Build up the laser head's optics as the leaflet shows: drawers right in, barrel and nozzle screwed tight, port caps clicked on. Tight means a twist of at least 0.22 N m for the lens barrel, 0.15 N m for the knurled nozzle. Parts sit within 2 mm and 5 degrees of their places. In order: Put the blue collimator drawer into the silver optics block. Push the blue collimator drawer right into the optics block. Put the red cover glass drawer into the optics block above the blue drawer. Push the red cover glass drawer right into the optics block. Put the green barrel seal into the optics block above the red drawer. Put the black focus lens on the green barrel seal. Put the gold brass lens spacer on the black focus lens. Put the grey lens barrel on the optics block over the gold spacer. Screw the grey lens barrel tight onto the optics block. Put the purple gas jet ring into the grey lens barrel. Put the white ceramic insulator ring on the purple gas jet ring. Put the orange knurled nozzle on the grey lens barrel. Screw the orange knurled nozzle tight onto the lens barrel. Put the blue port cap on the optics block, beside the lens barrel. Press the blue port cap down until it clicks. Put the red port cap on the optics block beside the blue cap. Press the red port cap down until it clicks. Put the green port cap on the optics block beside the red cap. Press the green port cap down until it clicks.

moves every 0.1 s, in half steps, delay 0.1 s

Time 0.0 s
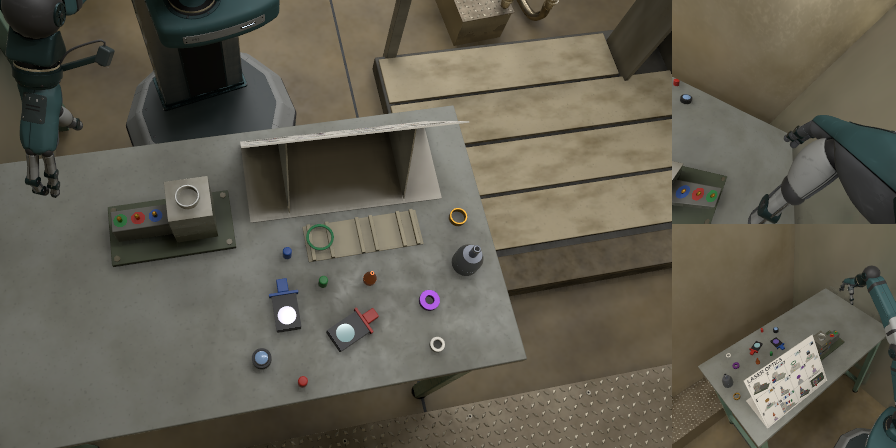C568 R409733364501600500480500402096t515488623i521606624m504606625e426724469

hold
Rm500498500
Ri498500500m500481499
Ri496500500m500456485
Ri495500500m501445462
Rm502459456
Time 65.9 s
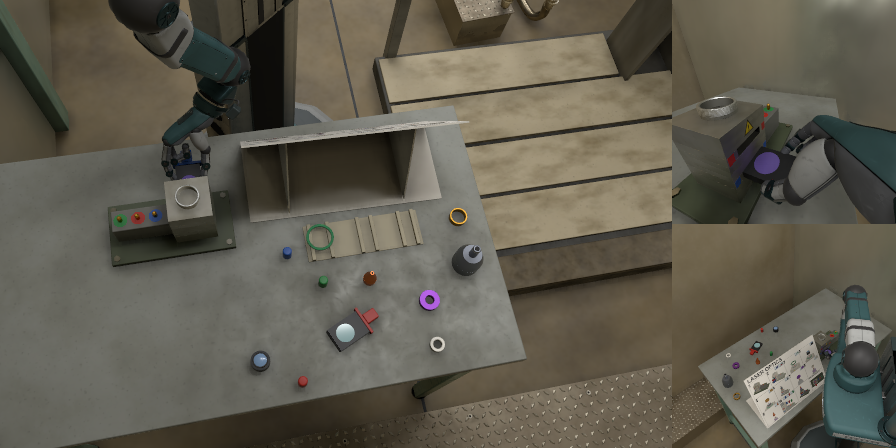C568 R445807393511576436402497481028t517518624i515577625m506545563e445689406

R502498489500498500500
R502500489500498500500
R502500489500498500500
R502498489500498500500
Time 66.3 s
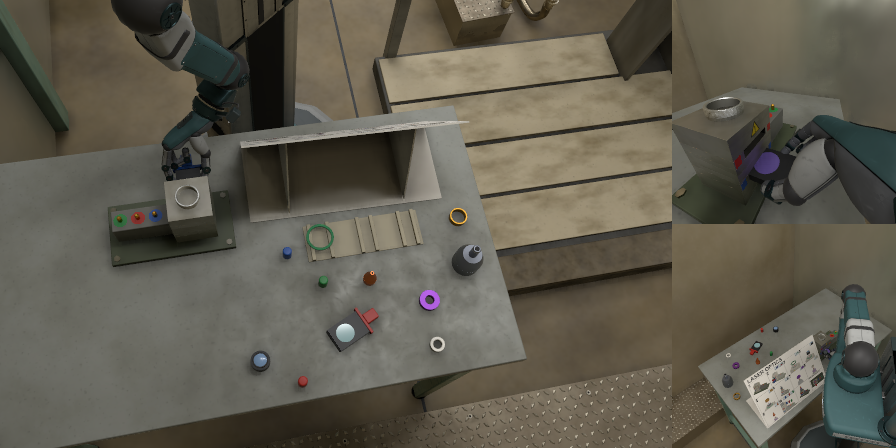C568 R446807390512576436402498479028t517518624i515577625m506545563e446688405

R502498489500498500500
R502500489500498500500
R502500489500498500500
R502498489500498500500
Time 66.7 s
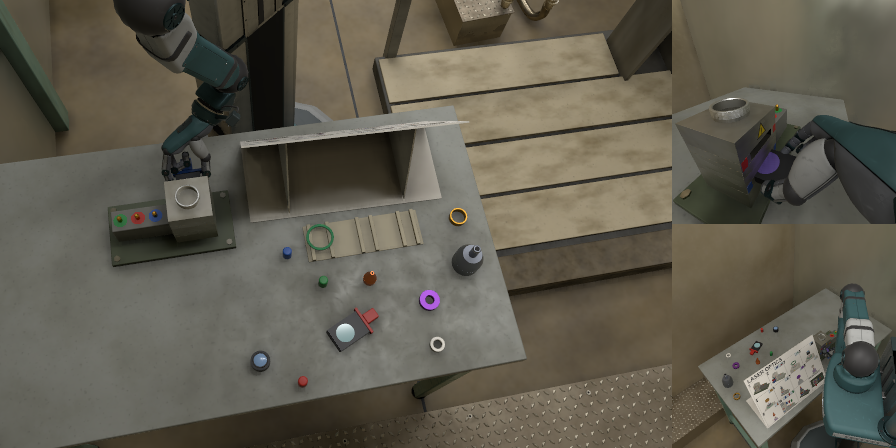C568 R446807388513576437403498477028t517518624i515577625m506545563e447687404

R502498491500498500500
hold
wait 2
Rt500508499i501492499
Rt499500500i500499500
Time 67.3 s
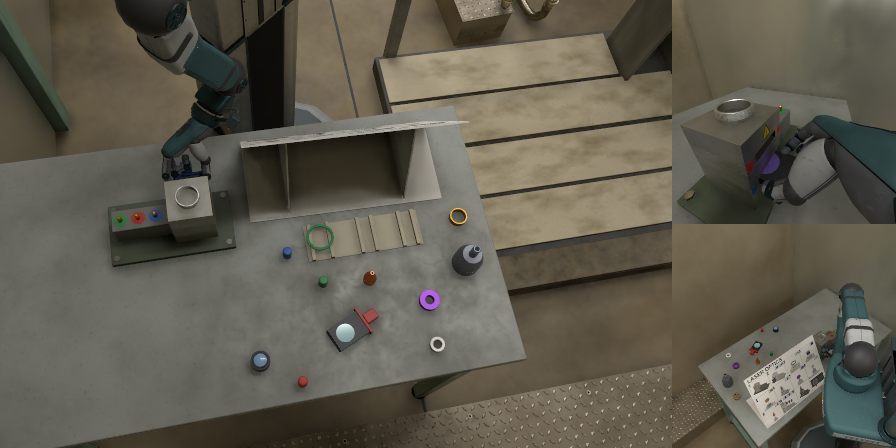C568 R446807387514576437403498477028t517518624i515577625m506545563e448687404

Rt500498500i500502500
Rt500496500i500504500
R500500500t500491500i500508500m500499503
Rt499492500m500499507
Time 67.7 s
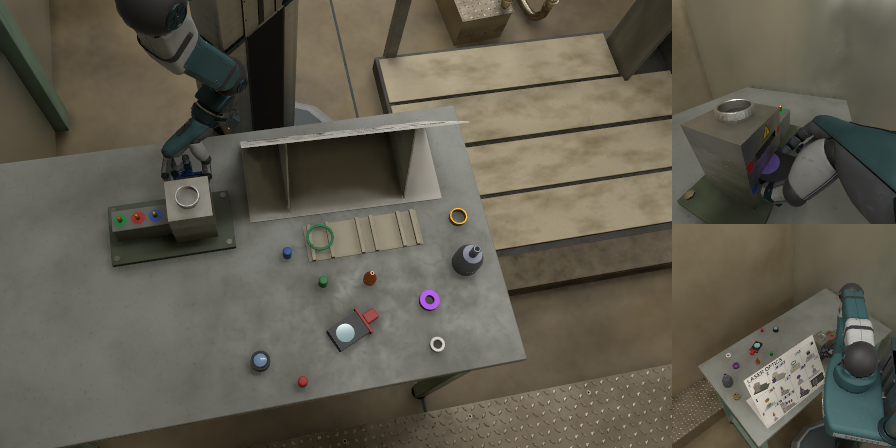C568 R446807387514576437403498477038t517511625i515584625m506544564e448687404

Rt499495500i501503500m500498507
Rm500500506
R501494504t499500500i500499500m500500505
R500486510500502500500
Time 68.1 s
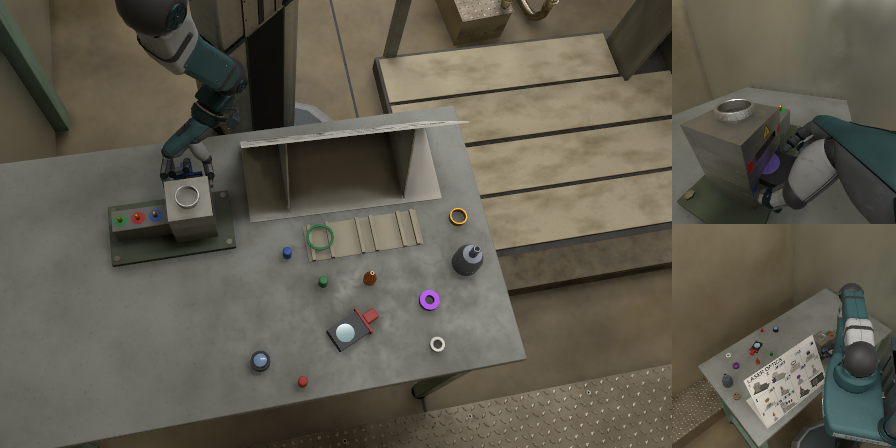C568 R446806387513576437403498477041t516508624i515586625m506543572e447687404

R496480521500504500500
R495480534500506500500m500500501
R497486544500508500500
R498492549500510500500
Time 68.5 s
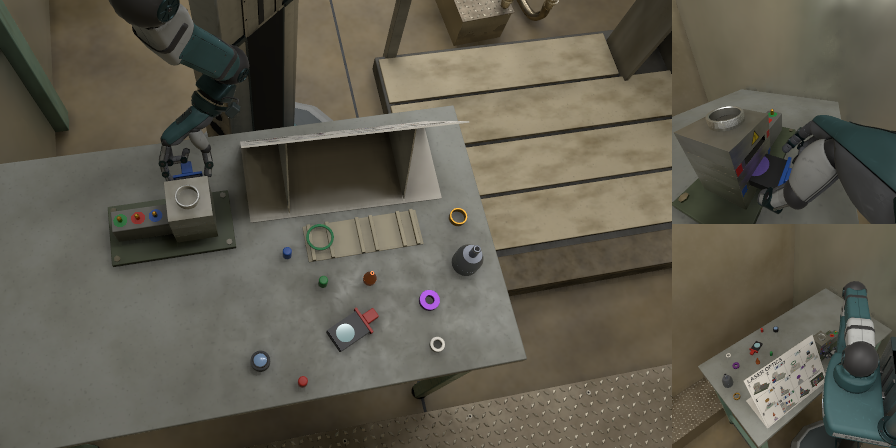C568 R446802394510576436402498481041t515508625i515585625m506543574e444685406

R502500551500510500500
R506506550500510500500
R515512546
R526518536
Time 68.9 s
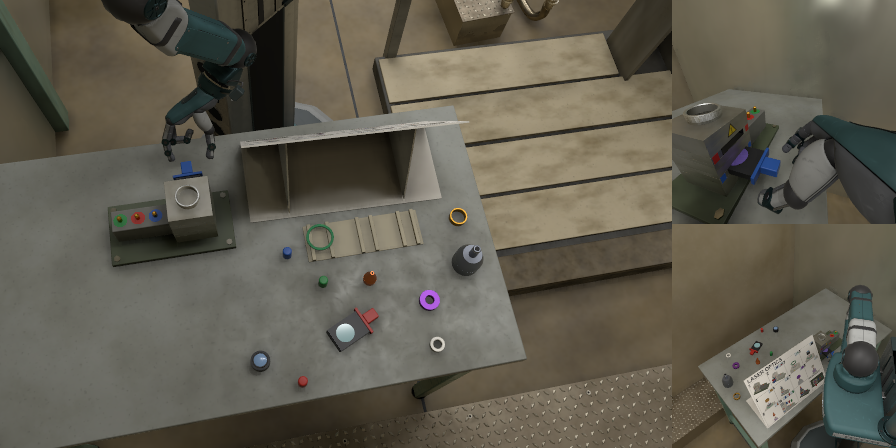C568 R447803405506577436401498488041t515508625i515585625m506543574e440691410

R529520514500496500500
R525518485500490500500
R520510465500488500500
R514504458500488500500
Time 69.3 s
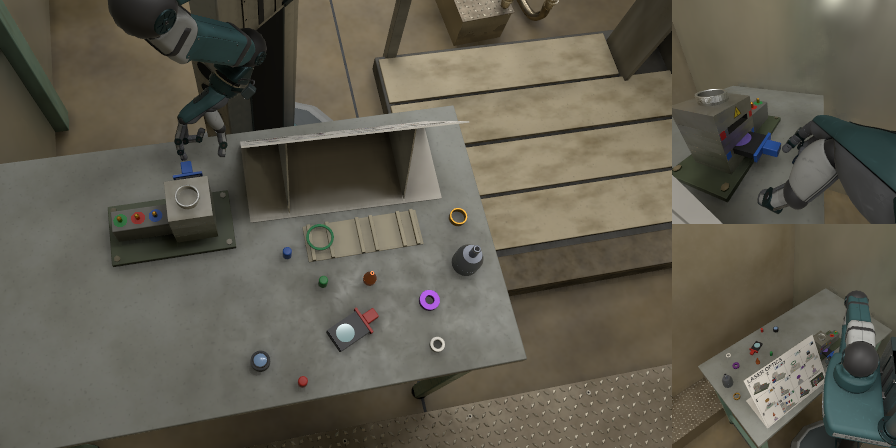C568 R453807402511576436402498481041t515508625i515585625m506543574e444695407

R508500460500490500500
R506500468500492500500
R505500476500494500500
R503498485500496500500
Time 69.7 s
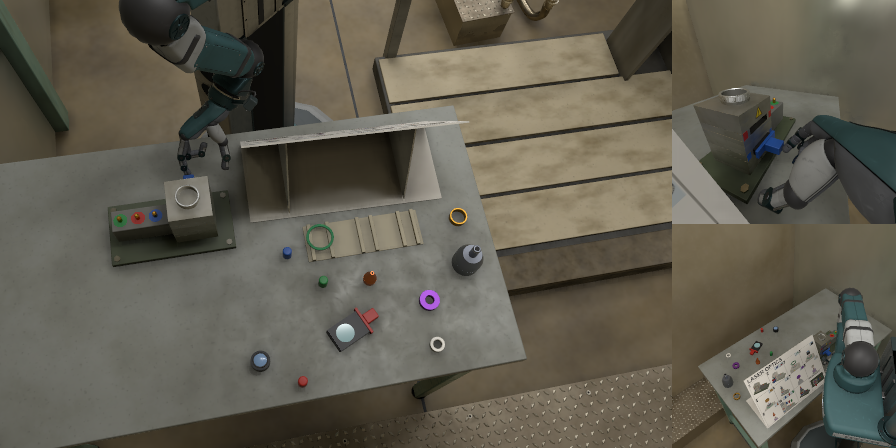C568 R454807396514576437403498476041t515508625i515585625m506543574e448693404

R502500491
R503500493500498500500
Ri501500500
R501500494
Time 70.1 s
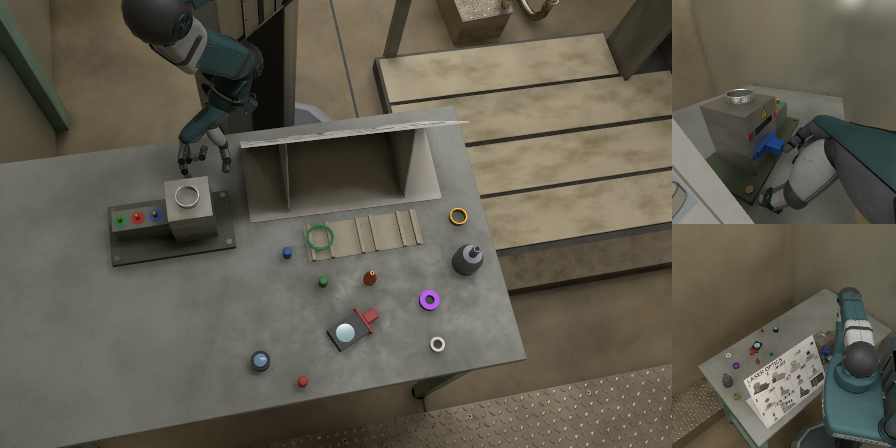C568 R454807395515577437403498475041t515508625i514585625m506543574e449692403

hold
Ri503500501
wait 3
R501500496i503500500
R502492508500502500500
R502480518498504500500
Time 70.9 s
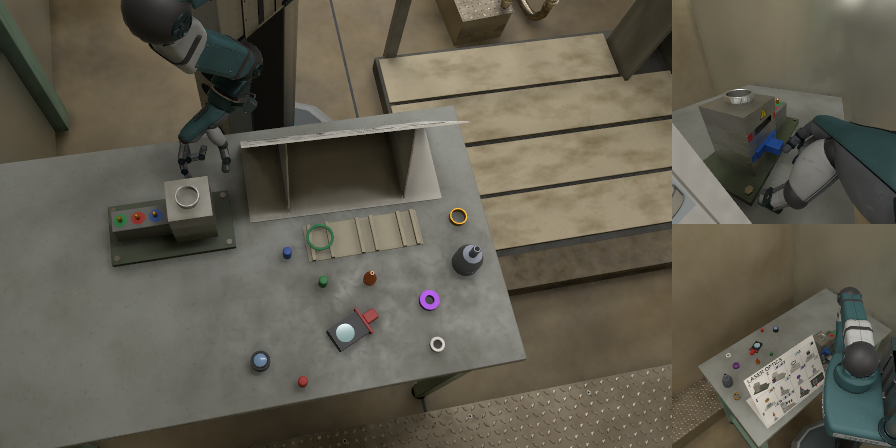C568 R454806396514577437403498476041t515508624i516585626m506543574e448691404

R500456508500502500500i500501500
R498430488500498500500i499500500
R496412458500492500500i498500500
R494406432500488500500
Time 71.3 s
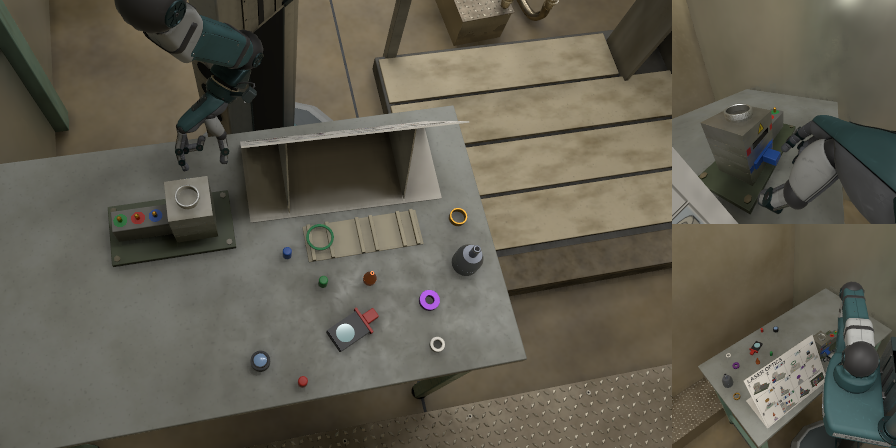C568 R453792394515577437403498474041t515508624i516585626m506543574e449676403

R497408413502486500500
R501414406502484500500
R508422400502484500500
R513430393502482500500
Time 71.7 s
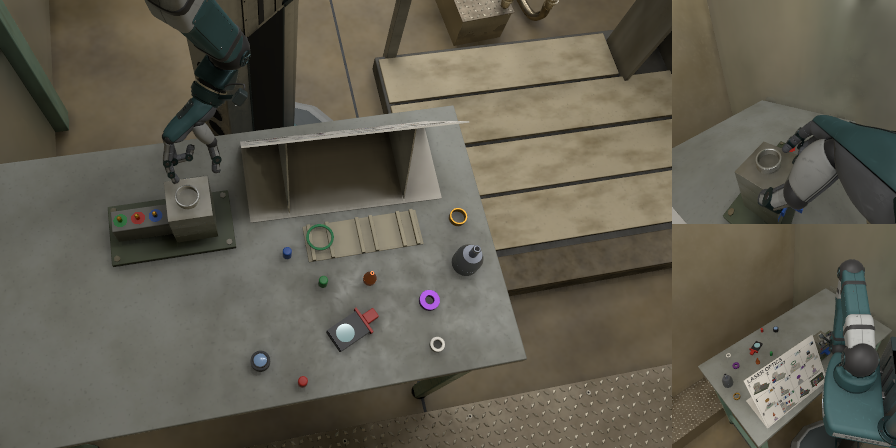C568 R454773373522577440407498464041t515508624i515585626m506543574e461648405

R522440387502482500500
R532452385502480500500
R544468385502480500500
R557486387502478502500
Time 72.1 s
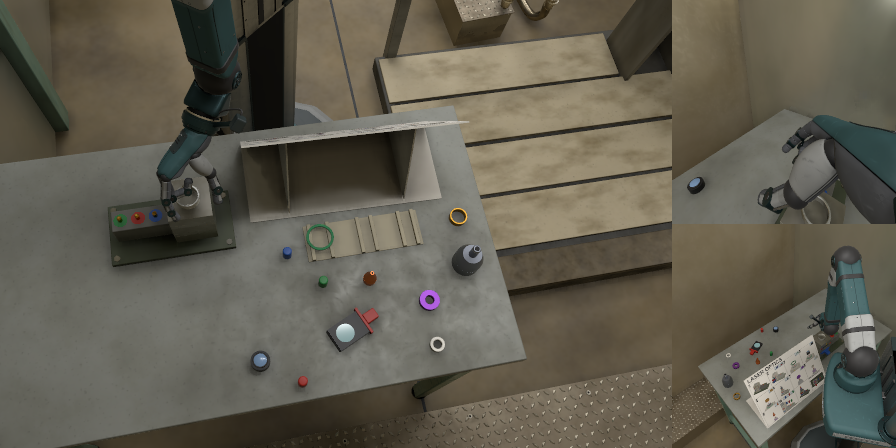C568 R460763349530578446413499450041t515508624i515585626m506543574e473637406

R571508396502478502500
R581528408502478500500
R590548429500478500500
R596564448500478502500
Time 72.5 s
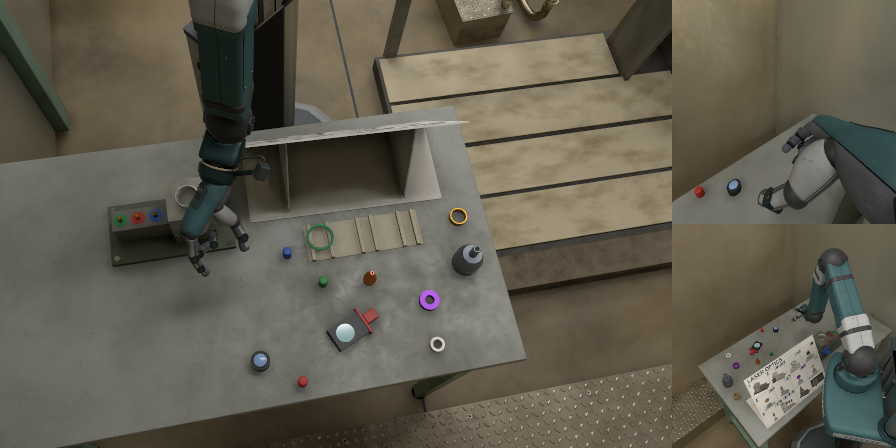C568 R478768329538579453423500436041t515508624i515585626m506543574e483644399

R597578466502480502500
R596586481502480500500
R595590493500482500500
R592590502500482500500
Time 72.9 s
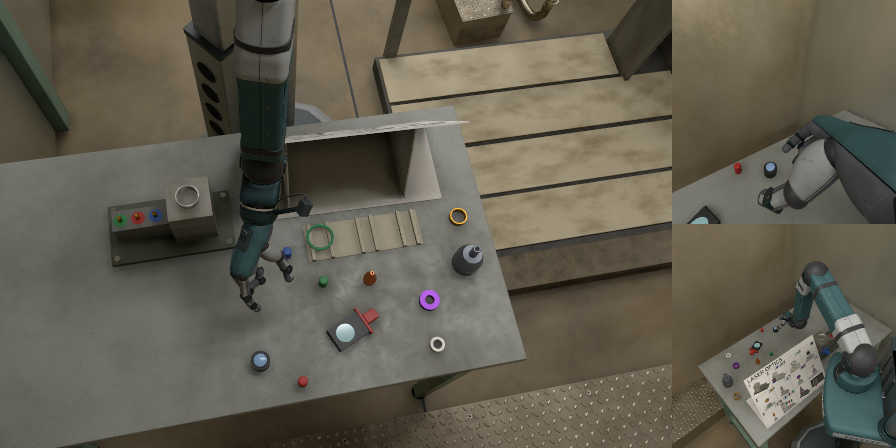C568 R496783323544580460432500426041t515508624i515585626m506543574e493660390

R587586507500482500500
R581578508500484500500
R571564506500486500500
R562548502500488500500
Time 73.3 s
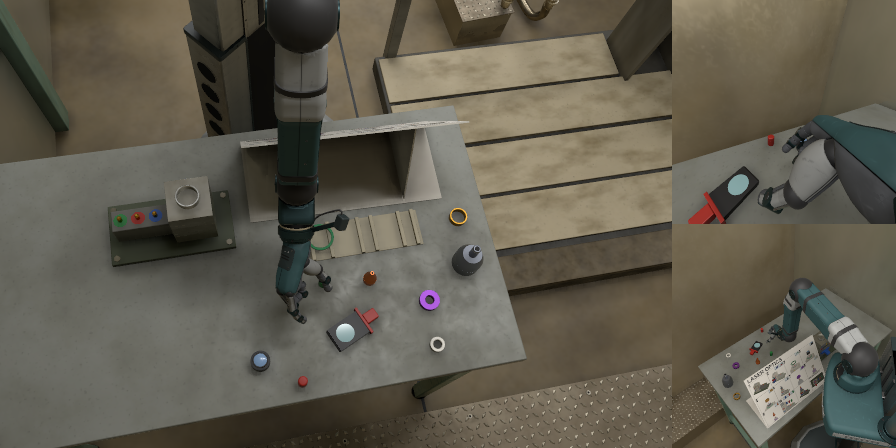C568 R515801324548581466442500418041t515508624i515585626m506543574e503676388

R547530499500492500500
R532516498500494500500
R518506498
R508502498
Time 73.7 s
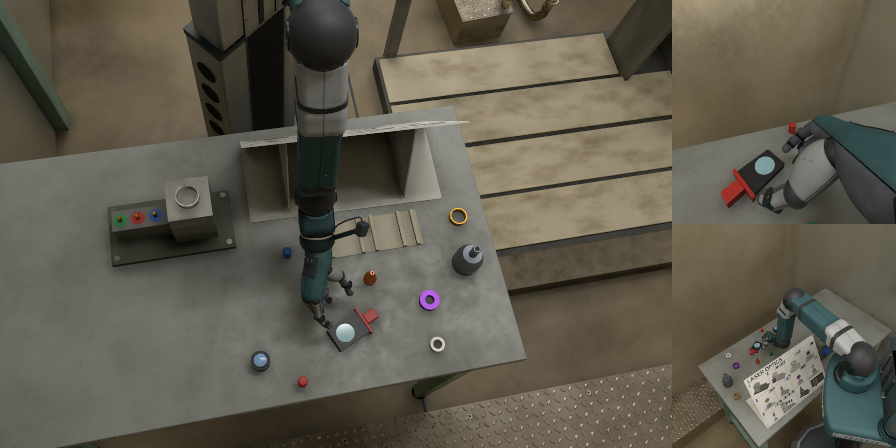C568 R524807324550581469447500415041t515508624i515585626m506543574e508681388

hold
hold
hold
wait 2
R507506486495502495500t500487500i500513500
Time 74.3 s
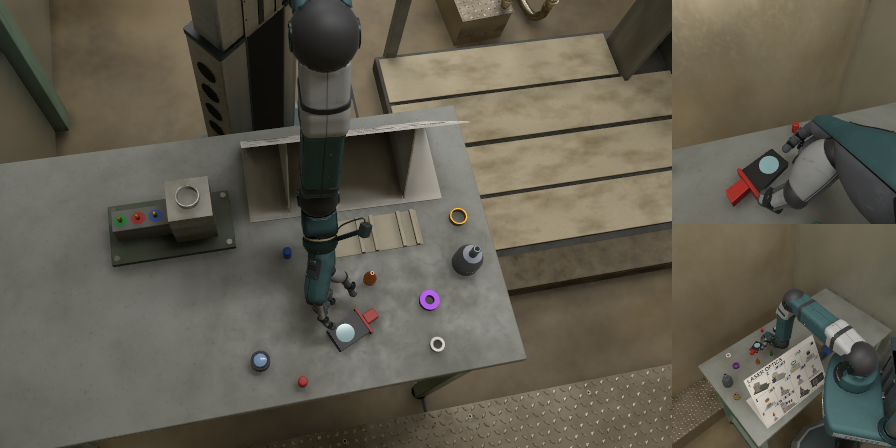C568 R524807324551581469447501415041t515508624i515585626m506543574e508681388

R515516473492504491500t500481499i500520499
R516534468494506489500
R513548473494506491500t500491498
R507546484495502495500t500497499
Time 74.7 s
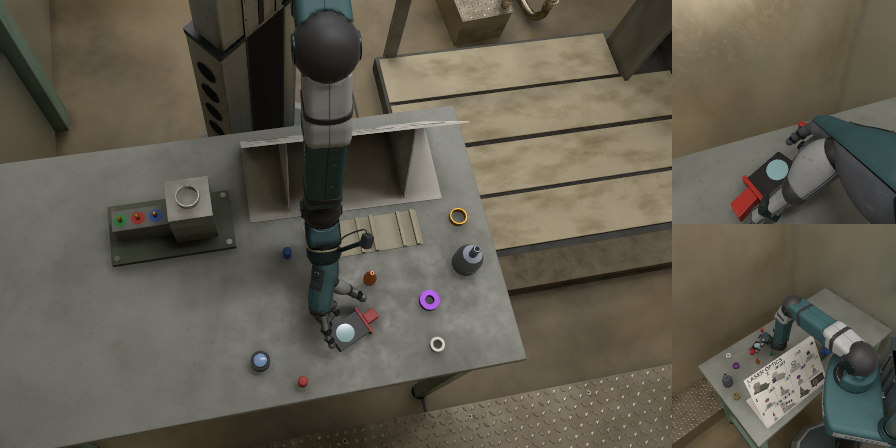C568 R528813317555575464445500417069t515490624i515604624m506543574e509692388

R503534495
R500518500
R498506500
R498502500
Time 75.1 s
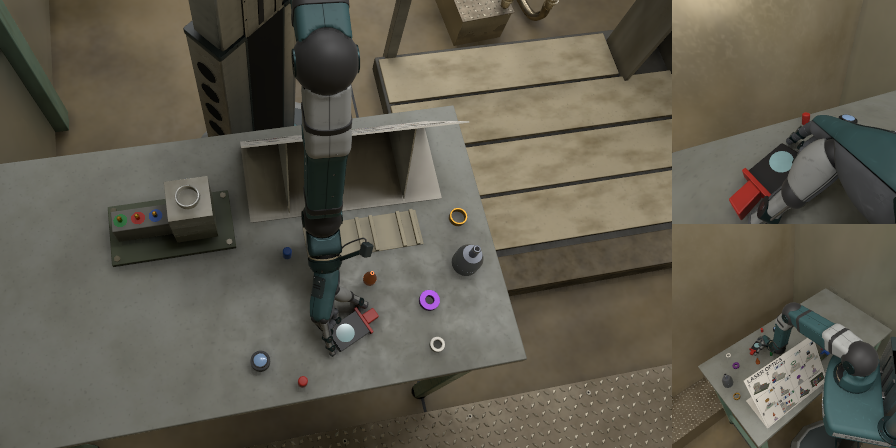C568 R528818317555575463444500417070t515489623i515604624m506543574e509698389

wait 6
Rt500502501i500499501
Rt500507502i500492502
Rt500510503i500489503m500500498
Rt500504501i500495501m500501500
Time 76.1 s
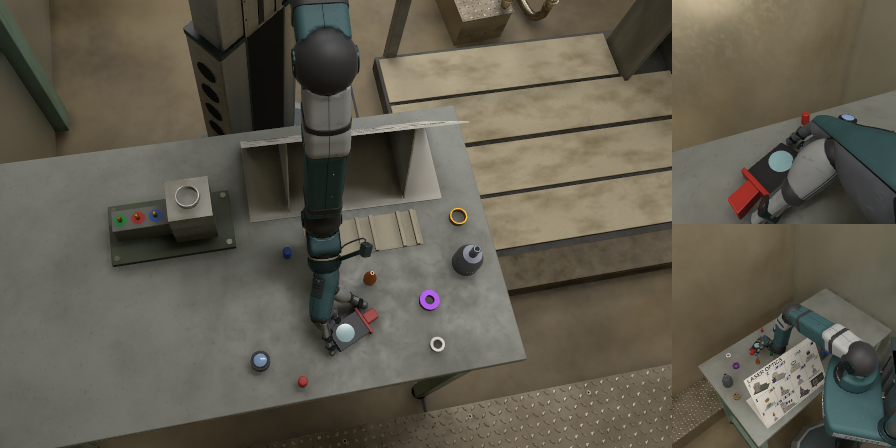C568 R528818317555575463444500417062t515494625i515598626m506543574e509698389

Rt500505501i500496501m500500498
Rm500500497
Ri500496501
R500500500502498502500m500500497
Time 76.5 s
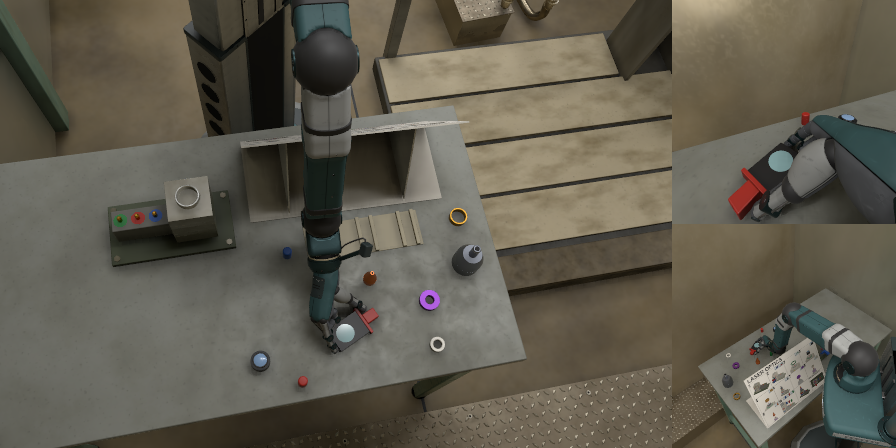C568 R528818317555575463444500417059t516496625i515597626m506544571e509698389

R502500498506496507500m500500497
R501498496509490514500m500500497
R503496495512484520500
R505496493513478526500
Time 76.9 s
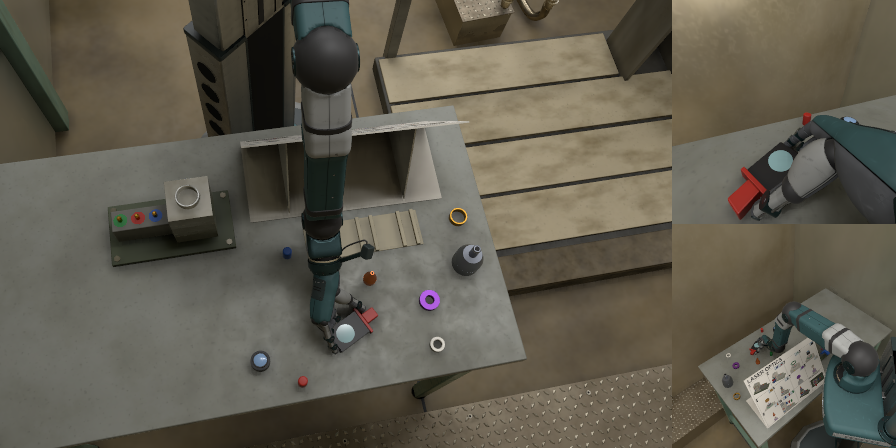C568 R528818317551580469449500414059t516496625i515596626m506544567e509695388

R507496493514472530500m500501499
R509496492515466534500t499502500
R510496490514458538500
R511498492510454541500
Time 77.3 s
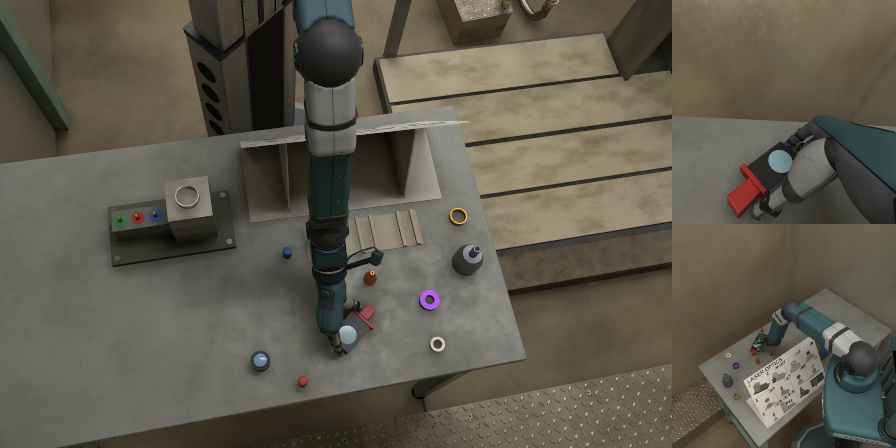C568 R529818315531595491474500403058t515497625i515595626m506544566e511691388

R513498491506450540500
R513498493502448538500t499502500
R514498497500446539500
R514498499495446538500
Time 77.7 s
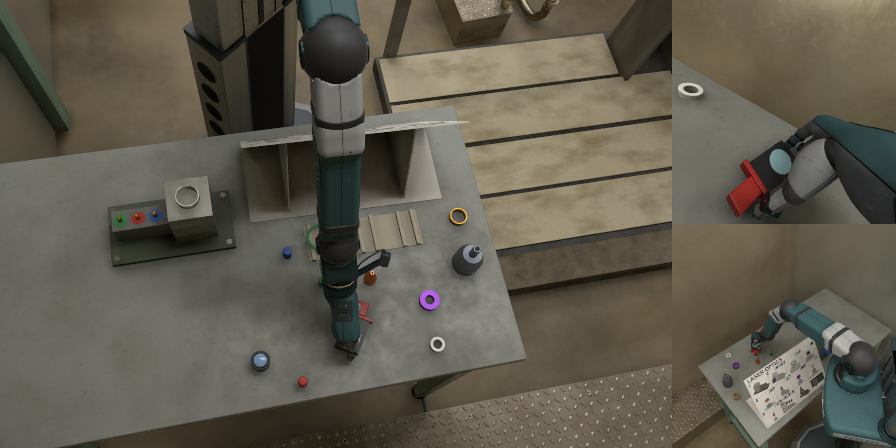C568 R530818314507600500508500400057t515497625i515595626m506544566e513691389

R514500499491448535500i500497500
R515502501488450533500t500502501
R513502504486454531500
R509502506483460528500t501503500
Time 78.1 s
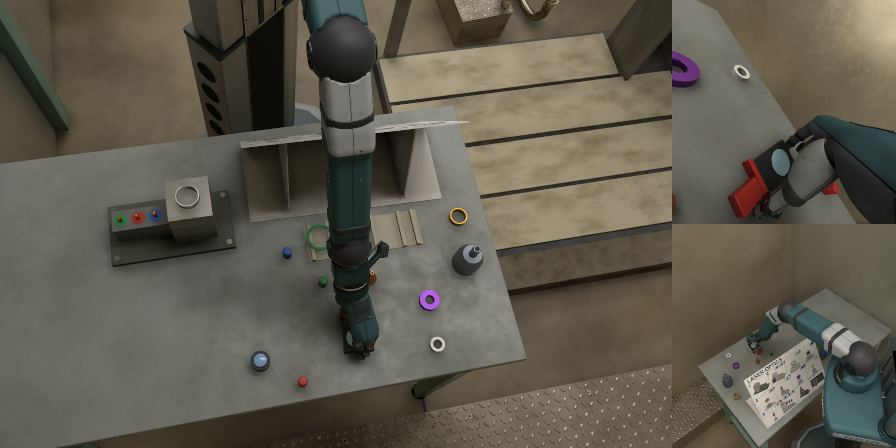C568 R532818314481598490546500411057t515497625i515594626m506544566e516691389

R507502507484464524500
R507502505486470519500t500503500
R507502505485476517500
R505502505486482513500
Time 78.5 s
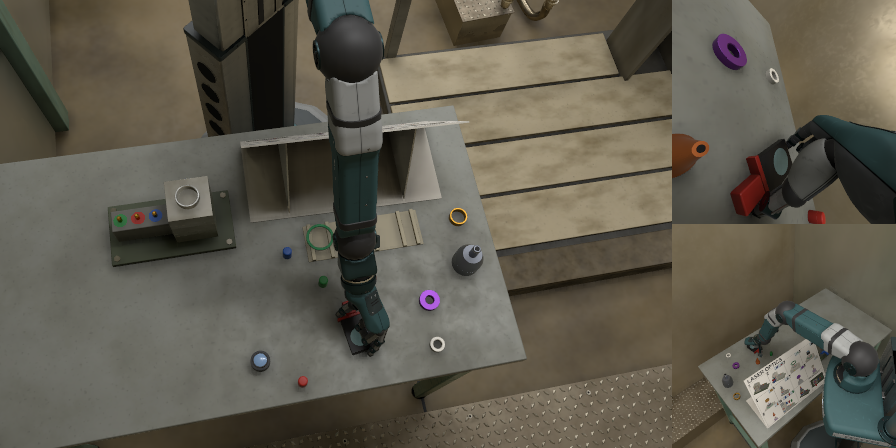C568 R533818314469591472567500426056t516498625i515594626m506544566e518692390

R503502504490486510500t499501500i501499500m500499501
R500500502493492507500
Rm500500502
hold
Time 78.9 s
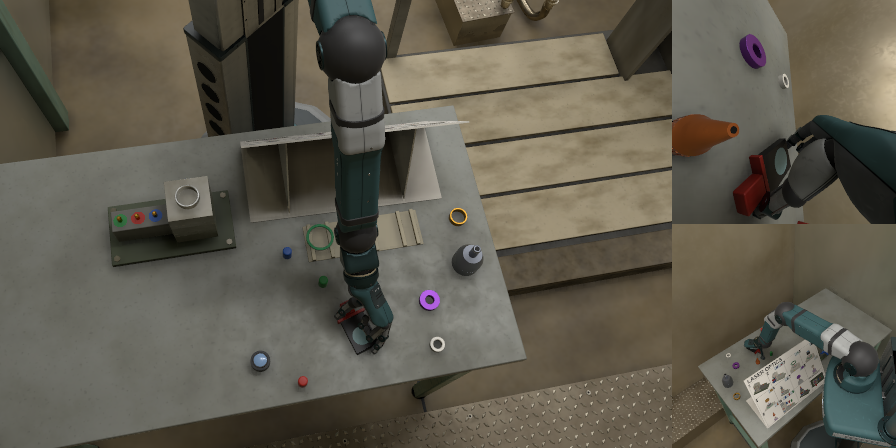C568 R533818315466587463573500432057t515498625i515594626m506544568e518692390

R500500500500500500500t500501500i500499500m500500502
Rt499500500i499500500m500500502
Rm500499502
Rt500499500i500501500m500500502
Rm500500502
Ri500501500
Ri500502500m500500501
Rt500498500i500503500m500500502
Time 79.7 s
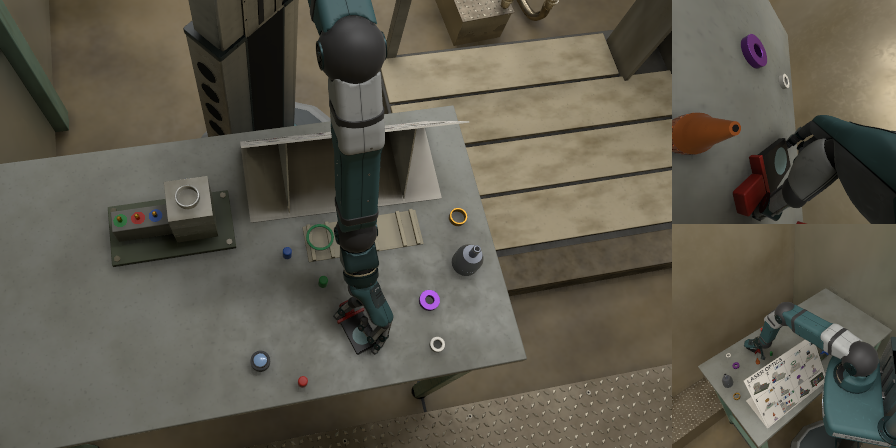C568 R533818315466587463573500432060t515496625i515598626m506544572e518692390

Rt500496500i500505500m500500502
Rt500496499i500504499m500500502
hold
hold
R500490500
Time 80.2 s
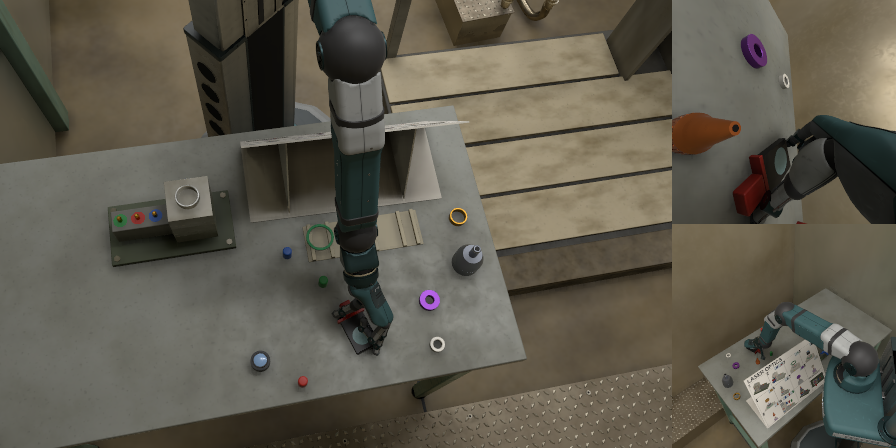C568 R533818315466587463573500432065t515492624i515599626m506544574e518692390

R500472500500502498500
R498462500505516487500t502499500
R492462502514536469500t500499500
R488472502519554453500t500499500
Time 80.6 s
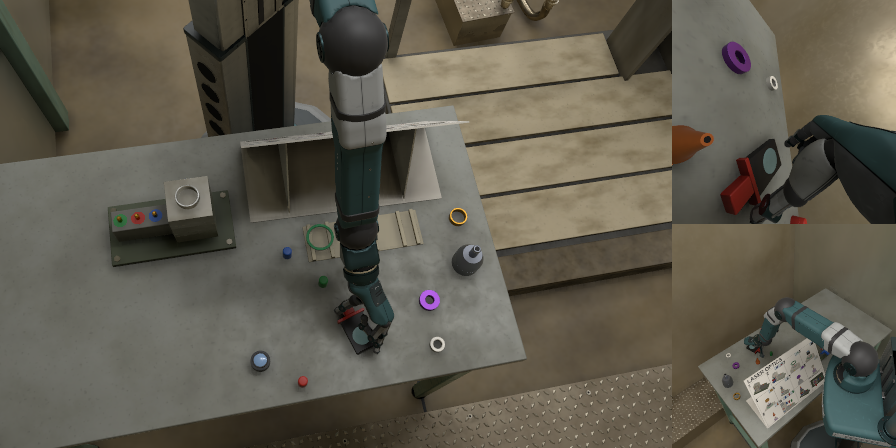C568 R533810315475594475559494419065t515491624i515598626m506544574e517684389

R486486503520564447500
R487496505522566447500
R485502505522568447500
R487512507517564452500
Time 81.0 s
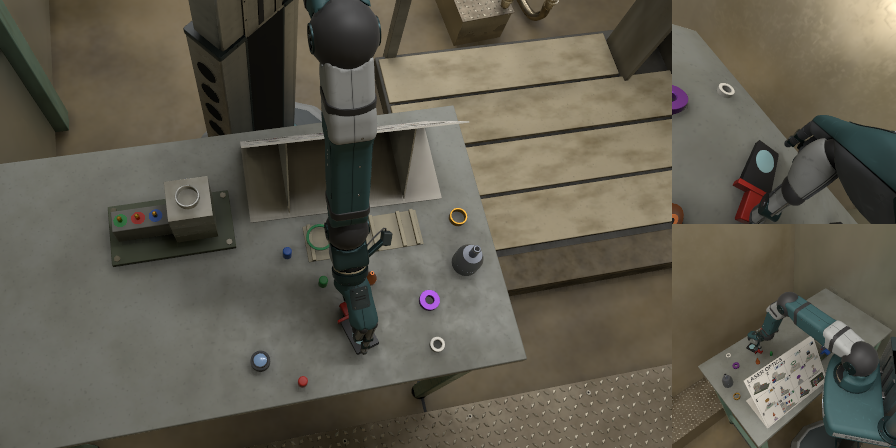C568 R531810317504600494515493401065t515491624i515598626m506544574e514682388

R489528506512552461500
R491534504509534476500
R494534501504516489500
R498524500
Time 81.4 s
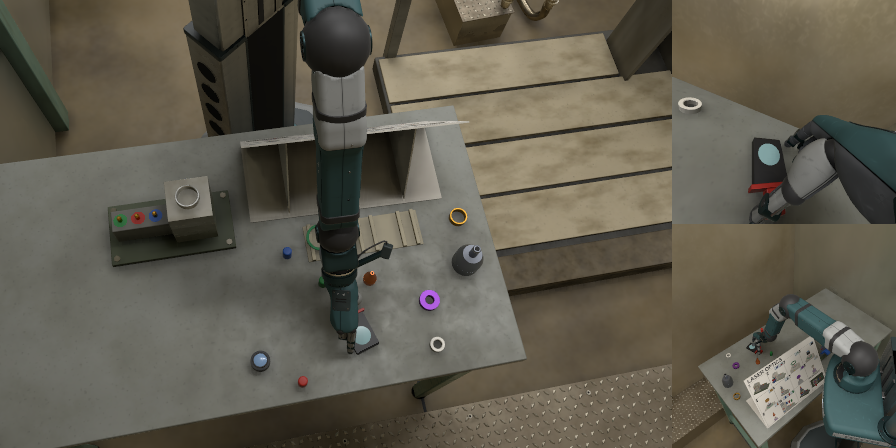C568 R530817318523597497486500401065t515491624i515598626m506544574e512688388

hold
R500502500
hold
hold
Rt500501500i500503499
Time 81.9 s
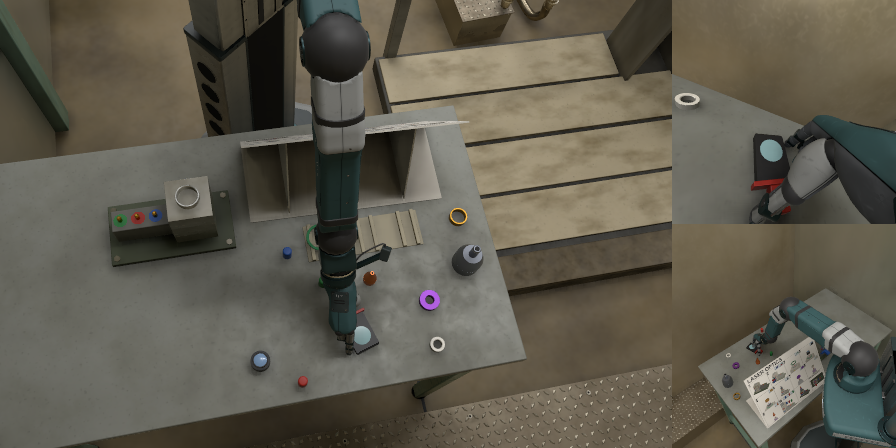C568 R530818318523597497487500401064t515492624i515598626m506544574e512689388

Rt500506500i500499499
hold
Rt500505500i500500499
Rt500503500
hold
Rt500502500i500507498
Rt500506501i500503500m500500498
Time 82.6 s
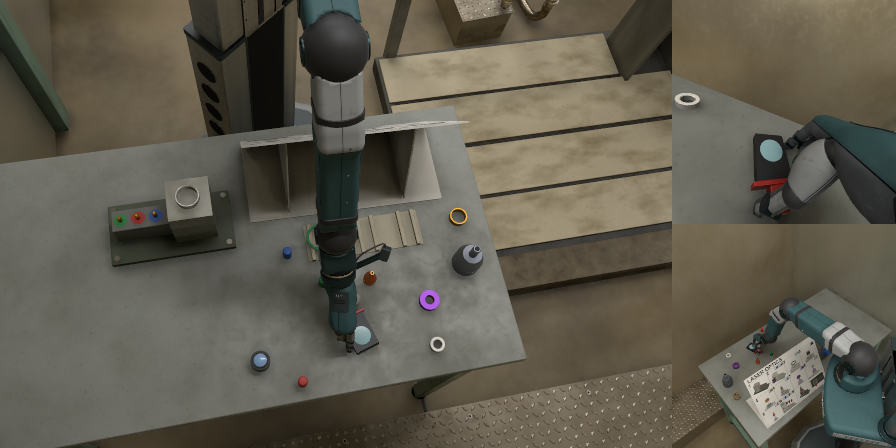C568 R530818318523597497487500401055t515500624i515595627m506544574e512689388

Rt499500500i500504498m499500500
Rt500499500m500500501
Ri500499499m500500501
Rt500502500i500499500
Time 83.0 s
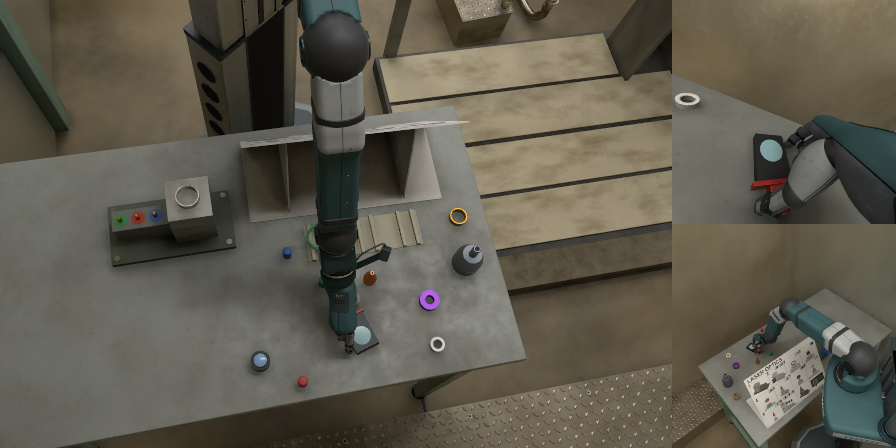C568 R530818318523597497487500401054t515500625i515596625m506544574e512689388

Rt500505500i500496501m500500497
R500500500500496502500t500499500i500499500m500500501
R502500500501492506500m500500501
R504500497500484512500
R504498497502476518500
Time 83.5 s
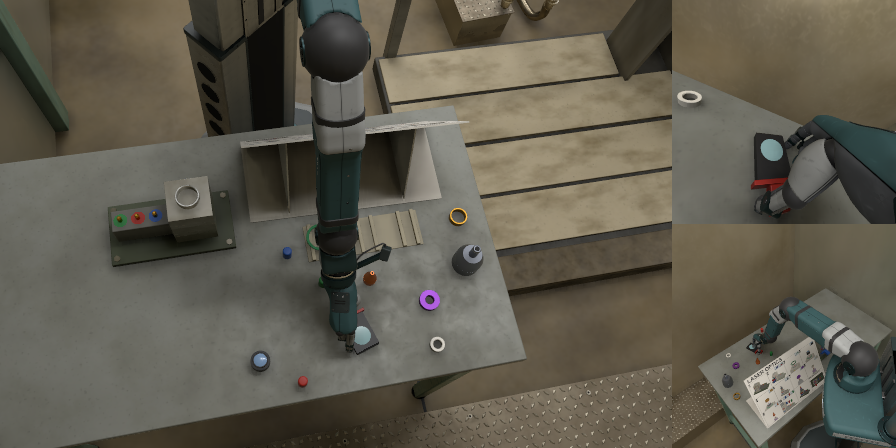C568 R531818318518598499494500400054t515500625i515594626m506544574e512689388

R504498499500470522500
R506500499497464525500
R508500498495462527500
R508500498495462527500
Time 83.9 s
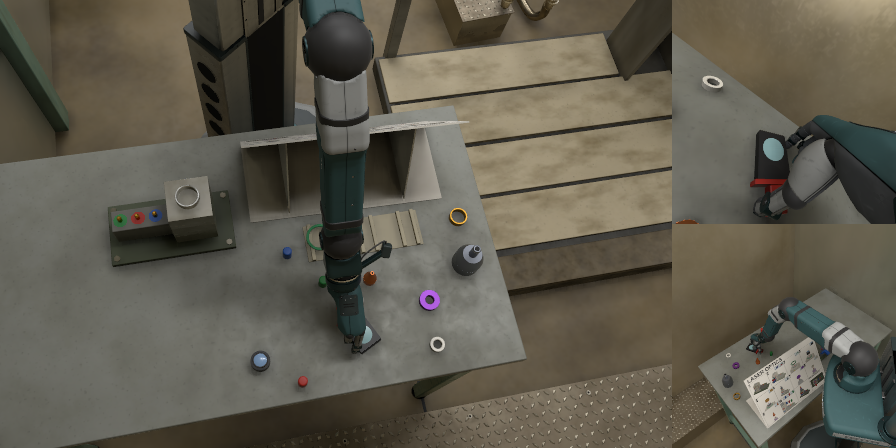C568 R531818318502600500516499401055t515499625i515595625m506544574e514689389

R506500499495466524500
R506500501494472520500
R504500501495478515500
R502500502496484511500
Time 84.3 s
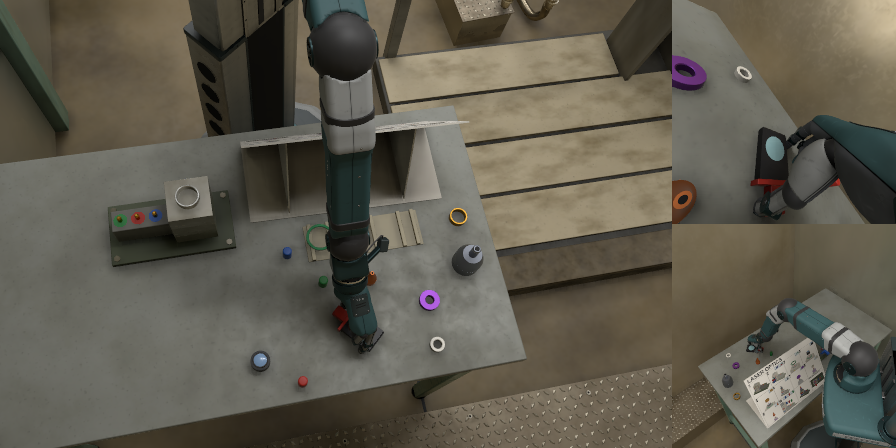C568 R531818317486599494539500408055t515499625i515595625m506544574e515689389

R502500502497490507500
Ri500499500
hold
hold
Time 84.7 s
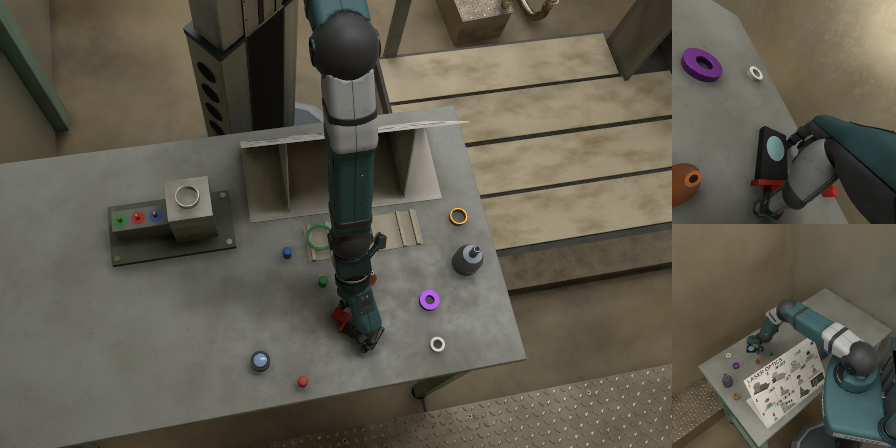C568 R532818317482598491545500411055t515499625i515594625m506544574e516689389

hold
Rt500494500i500507500
Ri500508500
Rt500495500i500505500
hold
R500494500i500499500
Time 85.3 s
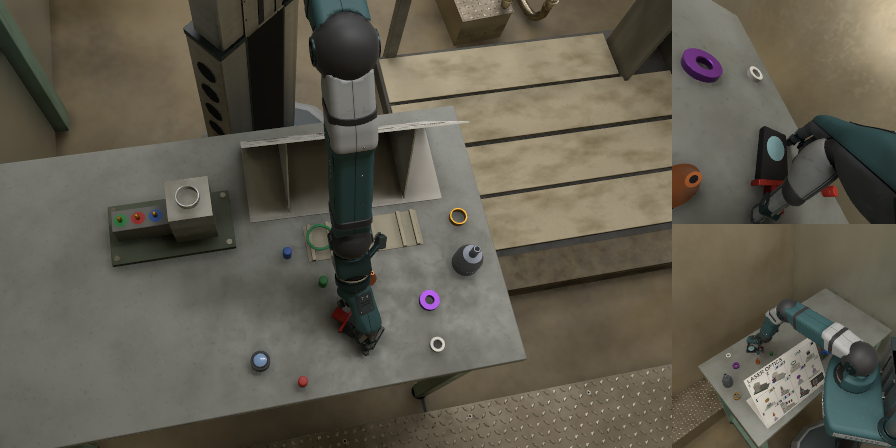C568 R532818317482598491545500411065t515493624i515601625m506544574e516689389

R500478500
R500466500500502498500
R500476500
hold
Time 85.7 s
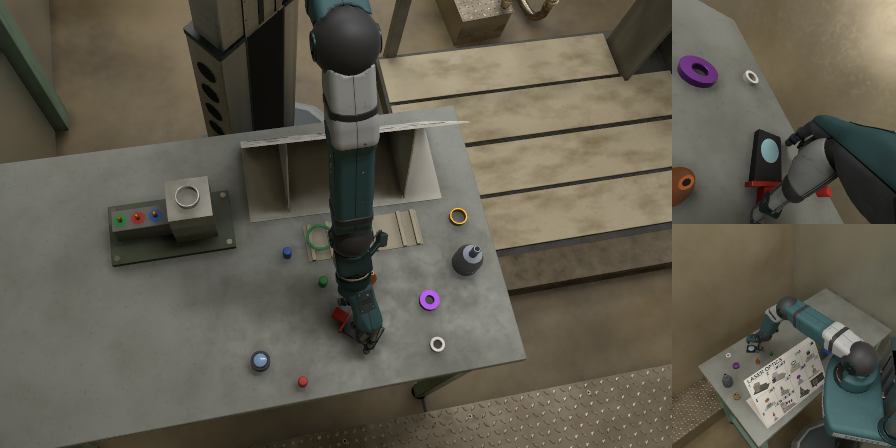C568 R532813317483598491544500410064t515493625i515600625m506544574e516684389

hold
R500498498499504496500i500499500
R498488500498528478500t500511500i500487500
R496478503497552456500
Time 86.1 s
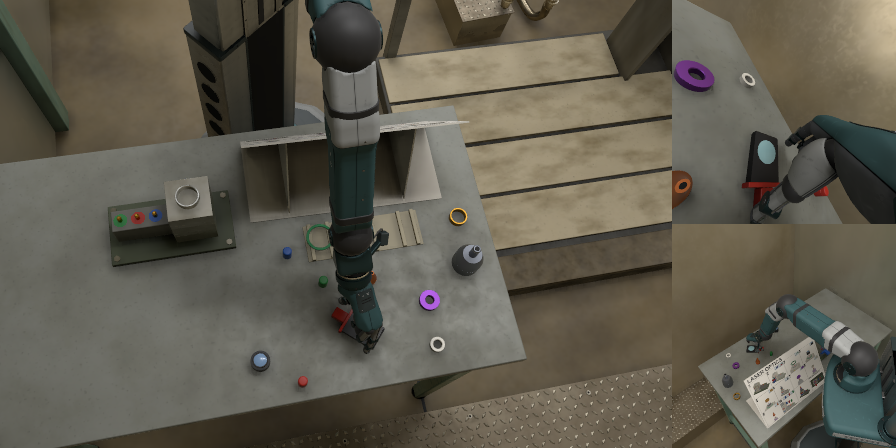C568 R532812317486599492540498408063t515493625i515599625m506544574e515683389

R495482503495566444500t500509499i500491500
R495494503496568438500t500500499i500499500
R495506507495568434500t500505500i500491500m500500499
R495512507494564432500t500503500i500499500m500500499
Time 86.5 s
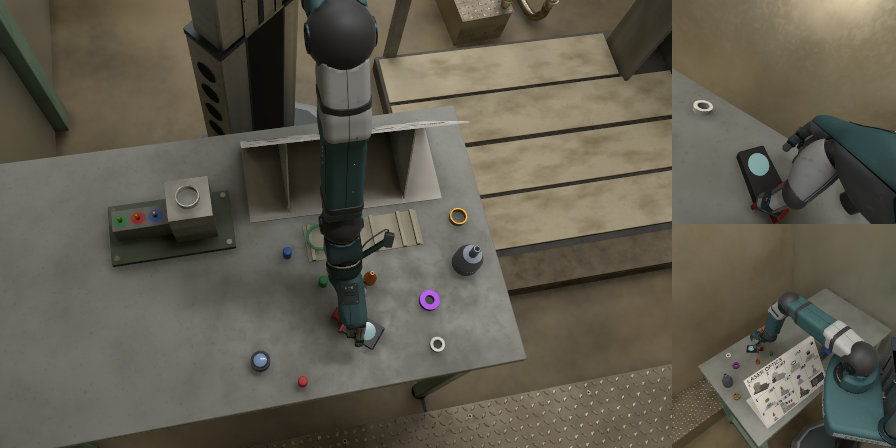C568 R532810318530594484482489402046t515504624i515586626m506544574e513683388

R495522507496556438500t500509500i500493500
R497534507496544448500t500501500i500504500m500500501
R499538504496524470500t500499500m500500501
R498534502498508490500
